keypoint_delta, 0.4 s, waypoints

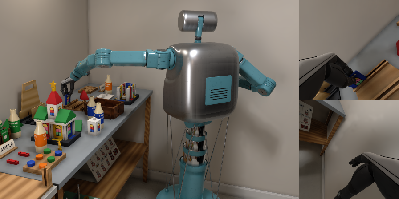R 496 664 2029, 4 100 -8, -49 9 87, 96, tips 15 -12 123, 21 106 124, 4 106 125. L -500 581 1811, -4 100 1, 95 5 -30, 1, tips 15 -37 125, 21 -53 126, 4 -53 126. Base. Camera 664, 1 31 95, 100 -4 0

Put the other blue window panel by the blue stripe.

R500500500500500500500499500 L501483500496499500505500498t501489496i499507496m500502498 B500500500
